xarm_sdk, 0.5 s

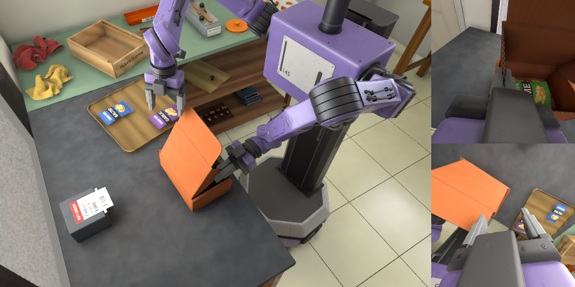R 541 -147 295, 10 3 -99, 62 -78 4, 78. L 506 44 127, 95 -8 -30, -8 -100 2, 7. Base. Camera 821 450 934, -38 -49 -78, -79 61 0
right.set_servo_cartesian([541.0, -147.1, 295.1, 177.4, -5.6, 38.5])
right.set_gripper_position(703)
left.set_servo_cartesian([506.1, 43.8, 126.9, 175.8, -72.4, -0.4])
left.set_gripper_position(67)
base.move(0.0, 0.0, 0.0)

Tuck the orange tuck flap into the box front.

right.set_servo_cartesian([523.0, -91.8, 256.9, 180.1, -0.2, 60.1])
right.set_gripper_position(709)
left.set_servo_cartesian([504.1, 34.3, 127.1, 180.2, -72.0, -8.7])
left.set_gripper_position(0)
base.move(0.1, 0.0, 0.0)
